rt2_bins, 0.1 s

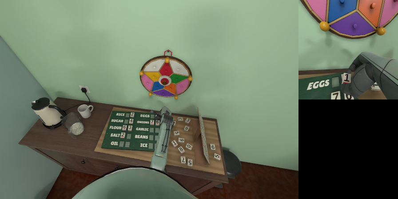R 670 -262 85, 37 30 -88, 63 -77 1, 22, tips 20 28 149, 20 83 150, 8 54 76, -14 52 67. Base. Head -16 49. Camera 105 -22 968, 63 -19 -75, -28 -96 0

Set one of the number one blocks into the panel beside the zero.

0 135 135 126 127 128 145 240 128 128 128 128 128 128 128 128 128 128 128 128 128 128 128 128 128
